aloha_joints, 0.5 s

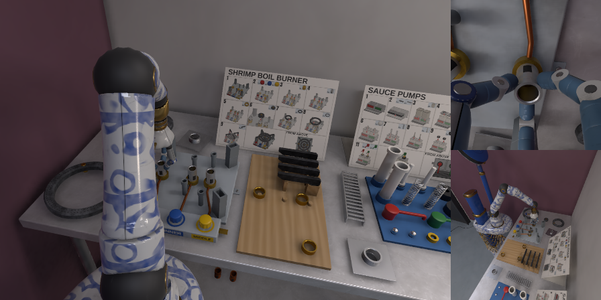R joints -17 26 -1 102 0 52 -50, 499 127 70, 0 0 -100, 40 92 0, 24, tips 0 -18 146, 19 11 146, -17 11 146. Torso joints 448. Base. Camera -159 -168 701, 77 11 -62, 18 -98 6
[-0.294, 0.457, -0.012, 1.785, 0.000, 0.899, -0.876, 0.17, 0.000, -0.018, 0.146, 0.019, 0.011, 0.146, -0.017, 0.011, 0.146, 0.448, 0.000, 0.000, 0.000]

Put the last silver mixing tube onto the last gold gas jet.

[-0.294, 0.457, -0.012, 1.785, 0.000, 0.899, -0.876, 0.28, 0.000, -0.027, 0.146, 0.025, 0.015, 0.146, -0.024, 0.014, 0.146, 0.448, 0.000, 0.000, 0.000]
